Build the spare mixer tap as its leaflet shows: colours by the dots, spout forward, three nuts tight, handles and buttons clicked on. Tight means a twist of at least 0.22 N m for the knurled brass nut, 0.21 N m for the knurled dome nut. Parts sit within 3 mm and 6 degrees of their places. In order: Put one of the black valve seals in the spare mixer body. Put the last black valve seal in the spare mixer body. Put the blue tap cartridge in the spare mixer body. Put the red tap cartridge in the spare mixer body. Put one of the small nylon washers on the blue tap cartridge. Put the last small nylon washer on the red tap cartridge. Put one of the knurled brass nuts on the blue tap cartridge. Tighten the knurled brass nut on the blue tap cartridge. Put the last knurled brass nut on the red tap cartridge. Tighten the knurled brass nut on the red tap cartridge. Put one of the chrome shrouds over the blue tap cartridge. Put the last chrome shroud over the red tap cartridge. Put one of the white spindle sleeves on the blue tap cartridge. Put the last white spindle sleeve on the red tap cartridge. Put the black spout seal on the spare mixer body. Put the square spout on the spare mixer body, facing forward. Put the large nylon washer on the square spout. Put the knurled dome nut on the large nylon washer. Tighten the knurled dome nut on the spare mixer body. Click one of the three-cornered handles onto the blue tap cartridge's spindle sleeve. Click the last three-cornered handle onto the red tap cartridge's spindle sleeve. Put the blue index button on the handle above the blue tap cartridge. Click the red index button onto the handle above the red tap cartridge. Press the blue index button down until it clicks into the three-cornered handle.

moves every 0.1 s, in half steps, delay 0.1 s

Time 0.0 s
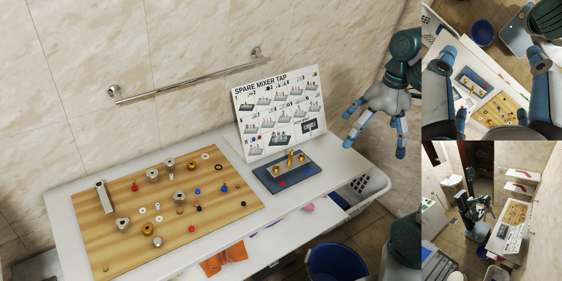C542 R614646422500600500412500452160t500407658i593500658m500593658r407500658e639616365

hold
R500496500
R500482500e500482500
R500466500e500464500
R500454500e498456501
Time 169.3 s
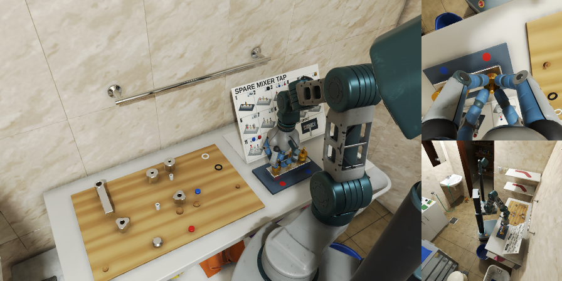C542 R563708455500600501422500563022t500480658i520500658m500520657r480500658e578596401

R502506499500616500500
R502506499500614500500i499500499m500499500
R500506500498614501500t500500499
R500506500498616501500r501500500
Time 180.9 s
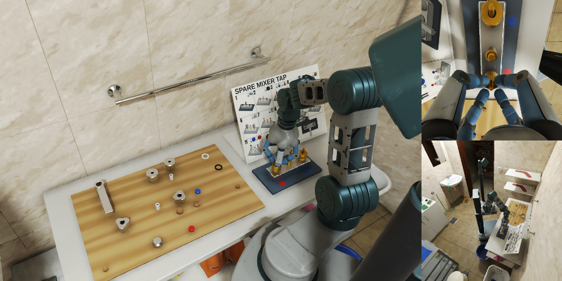C542 R563706455500600500485500401021t500480657i520500657m500520657r480500657e580597400

R500524500500482500500
R500518500500542500500
R500508500500590500500e502504503
R500508500500612500500t500501500i497500499m500497499r503500499
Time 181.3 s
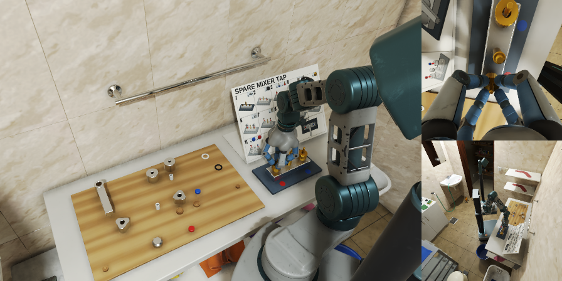C542 R563708455500600500483500401021t500480657i520500657m500520657r481500657e580598402

R502508499500616500500t500503499i492500497m500492497r507500497
R502508499499616498500
R502508499497616500500t500504499i492500497m500492497r507500497
R502508499498616501500t500504498i493500497m500493497r507500497
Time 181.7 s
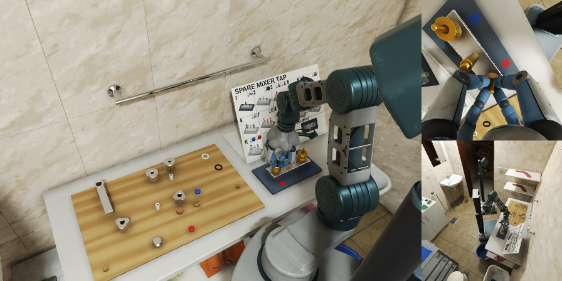C542 R563708455500600501416500446016t500482656i517500656m500517656r483500656e579598402

R502508499500616500500t500504498i492500496m500492496r509500496
R502508499499616498500i493500497m500493497r508500497
R502508499497616500500t500503499r507500497e499502506
R502508499498614501500
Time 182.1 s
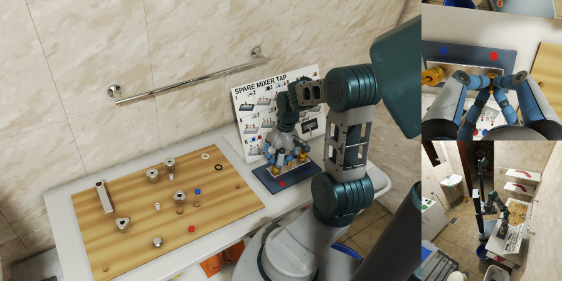C542 R563708455500600501403500526016t500482656i517500656m500517656r483500656e578597402

R503508498498614501500m500494497
R500508497497616500500i494500497
R500508497499616498500r506500497
R500508497500616500500m500495497
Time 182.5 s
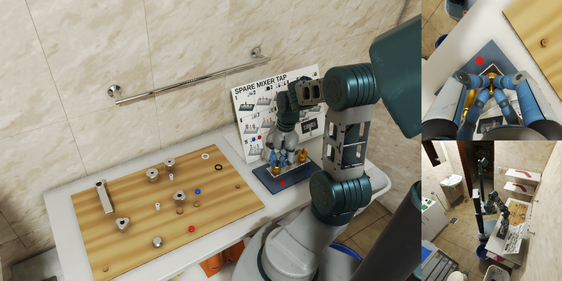C542 R563708456500600500454500589016t500482656i517500656m500517656r483500656e578597402

R500508497498616501500t500502499i495500498
R500506497498616501500t500503499i494500497m500494497e500502503
R500506497500616500500i493500497m500493497r508500497
R500506497500614500500t500505498i491500496m500491496r509500496
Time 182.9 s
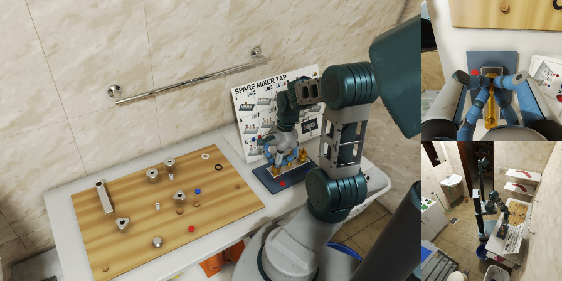C542 R563708456500600500535500594016t500482656i517500656m500517656r483500656e577596403

R500506497500614500500
R500506497500616500500t500504498
R500506497500616500500i492500496m500492496
R500506497500616500500e495498504
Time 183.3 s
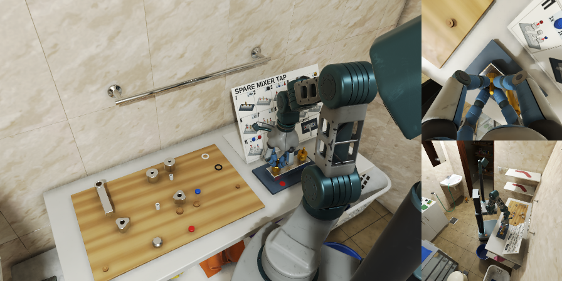C542 R563709456500600500593500537016t500482656i517500656m500517656r483500656e575596403

R500506497500616500500
R500506497500616500500
R500506497500616500500
R500506497500614500500
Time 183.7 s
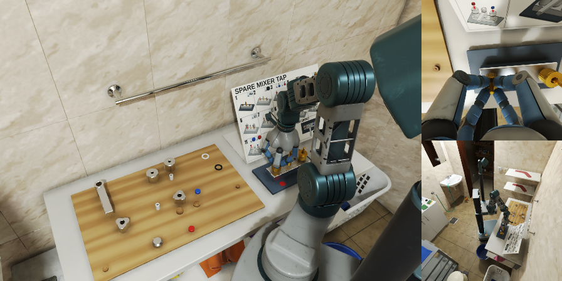C542 R563709455500600500590500456016t500482656i517500656m500517656r483500656e573595403

R500506497500608500500e491500504
R499506498500570500500
hold
hold
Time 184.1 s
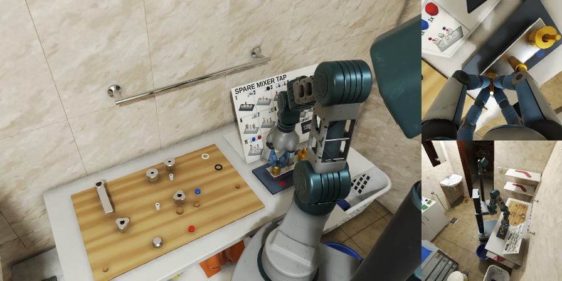C542 R563709455500600501549501413016t500482656i517500656m500517656r483500656e572594403

R502506499499502498500t500505498i491500496m500491496r510500496
hold
hold
R502494499
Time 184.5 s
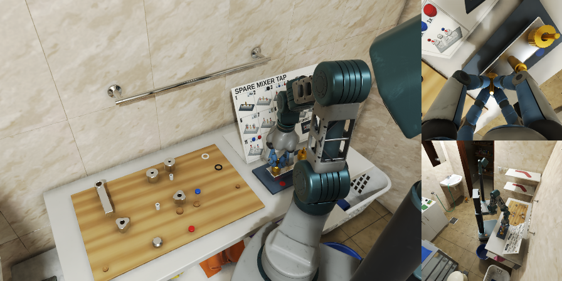C542 R563709455500600500549500413016t500482656i517500656m500517656r483500656e571594403

R500484497500494500500t500504498i492500496m500492496r509500496
R502484499500456500500i493500496m500493496r508500496
R502490499500412500500t500496502i506500502m500507503r494500502
R500498503500392500500t500494503i509500504r491500504
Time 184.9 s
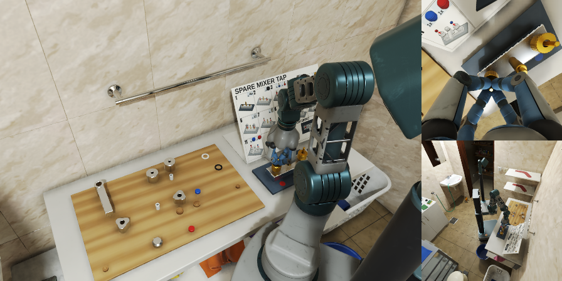C542 R564706455500600500566500425007t500485654i513500654m500511653r488500654e572594401

R498500501500388500500t500495503i508500504r492500504
R499500498500386500500i503500501r497500501e516504501
R500500500500386500500r499500500
R500500500500388500500
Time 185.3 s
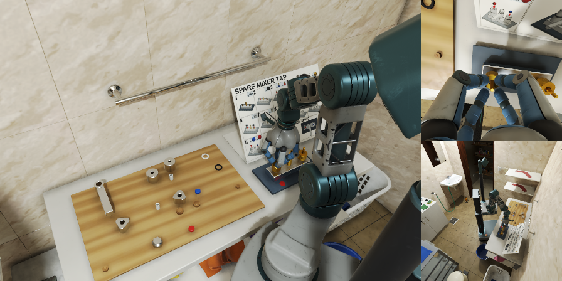C542 R563706455500600500600500499021t500480658i521500657m500520657r480500658e574595401

R499500498500388500500
R500500500500386500500
R501500502498386501500
R500500500498388501500
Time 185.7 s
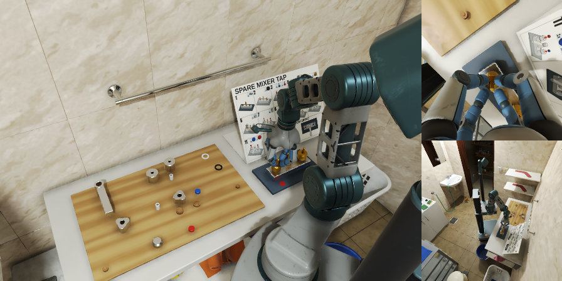C542 R563706455500600500568500573022t500479658i520500657m500520657r480500657e576595401

R500500500500388500500
R500500500502388499500e510506497
R500500500500386500500
R500500500500386500500
